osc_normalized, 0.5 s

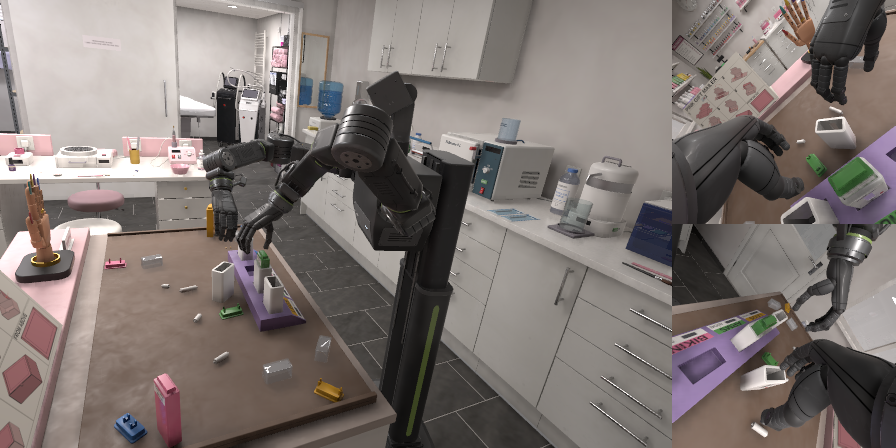R 517 10 1011, 15 7 -99, -39 92 0, 54, tips 12 6 104, 18 72 106, 4 72 106, -11 73 103, -23 75 92. L 434 139 1032, 1 -1 -100, -97 -25 -1, 39, tips 13 -14 104, 18 -65 105, 4 -65 106, -11 -65 102, -23 -67 91. Base. Camera 444 1053 1452, -21 -91 -35, -98 18 10

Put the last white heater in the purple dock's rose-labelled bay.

[-0.008, 0.220, -0.154, 0.041, -0.062, 0.576, -0.33, 0.000, 0.000, 0.000, 0.000, 0.000, 0.000, 0.000, 0.000, 0.000, 0.000, 0.000, 0.000, 0.000, 0.000, 0.000, 0.228, 0.621, -0.003, 0.003, 0.008, 0.135, -0.01, 0.000, 0.000, 0.000, 0.000, 0.000, 0.000, 0.000, 0.000, 0.000, 0.000, 0.000, 0.000, 0.000, 0.000, 0.000, 0.000, 0.000, 0.000]
